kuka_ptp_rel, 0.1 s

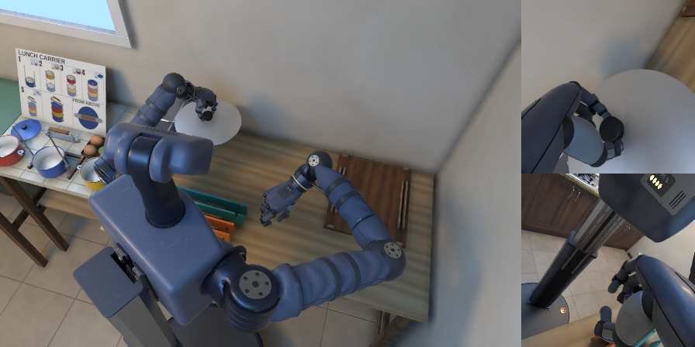R joints 77 27 -87 100 -50 93 87, 328 -49 300, -25 6 -97, -94 22 26, 10, tips 17 29 107, 17 65 108, 6 43 74, -10 40 66, -21 39 59. L joints 9 44 15 110 45 -87 4, 495 441 272, -1 0 -100, -100 -1 1, 19, tips 15 -23 124, 14 -69 125, 6 -45 63, -10 -43 56, -22 -42 51. Torso joints 878. Base. Camera -120 -427 1325, 43 41 -80, 71 -71 1

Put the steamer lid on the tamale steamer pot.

R: PTP_REL {A1 0.01, A2 -0.04, A3 0.00, A4 0.04, A5 0.00, A6 -0.04, A7 0.07}
R: GRIP(10.7)
L: PTP_REL {A1 -2.24, A2 0.75, A3 3.57, A4 -1.56, A5 2.05, A6 0.68, A7 -3.07}
L: GRIP(3.7)
